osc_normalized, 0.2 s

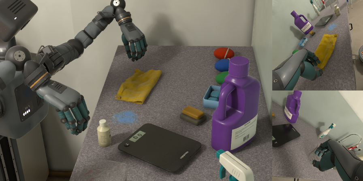R 400 -165 220, 11 1 -99, 99 9 11, 20, tips 15 29 124, 21 64 125, 4 65 125, -13 65 121, -28 67 110. L 215 524 70, 6 -3 -100, -84 53 -6, 21, tips 15 -29 125, 21 -65 125, 4 -65 125, -13 -65 122, -28 -67 109. Camera 994 -954 879, -40 77 -50, 90 44 -5

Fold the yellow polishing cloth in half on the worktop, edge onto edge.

[0.000, 0.000, 0.000, 0.000, 0.000, 0.000, 0.57, 0.000, 0.000, 0.000, 0.000, 0.000, 0.000, 0.000, 0.000, 0.000, 0.000, 0.000, 0.000, 0.000, 0.000, 0.000, 0.035, -0.013, -0.028, 0.000, 0.000, 0.000, 0.65, -0.001, -0.027, 0.002, -0.003, 0.014, -0.004, 0.000, 0.017, 0.001, 0.000, 0.015, -0.001, 0.000, 0.019, 0.000]
